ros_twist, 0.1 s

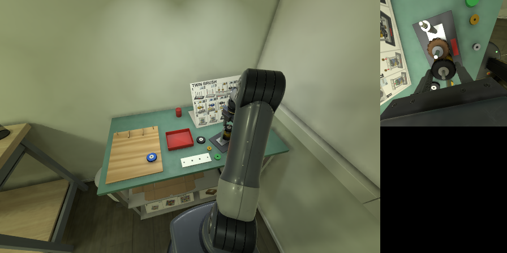R 508 -246 940, 0 0 -100, -94 -33 0, 57. Base. Head -16 46. Camera 19 130 1543, 67 -19 -72, -28 -96 0

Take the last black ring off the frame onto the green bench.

twist: {linear: {x: 0.001, y: -0.001, z: 0.125}, angular: {x: 0.00, y: 0.00, z: 0.00}}
gripper: {position: 0.049}
cmd_vel: {linear: {x: 0.000, y: 0.000}, angular: {z: 0.00}}
head: {pan: 0.00, tilt: 0.00}
